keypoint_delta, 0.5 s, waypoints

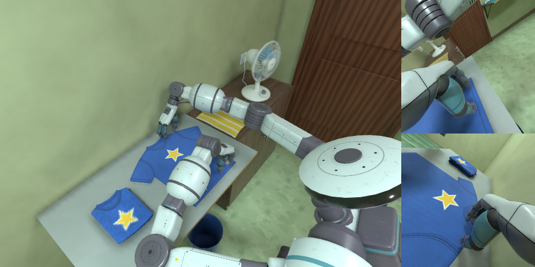R -181 930 995, 0 100 0, -62 0 -78, 46, tips 21 25 153, 30 92 155, 6 91 154. L 116 937 762, -1 100 0, -63 0 -78, 46, tips 22 -25 153, 30 -91 155, 6 -91 154. Camera 970, 0 69 73, 100 0 0

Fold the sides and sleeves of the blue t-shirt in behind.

R504512502503499503498499496t500500500i500499499m500500500 L498510503497500496503500503t500500500i500501499m500500500
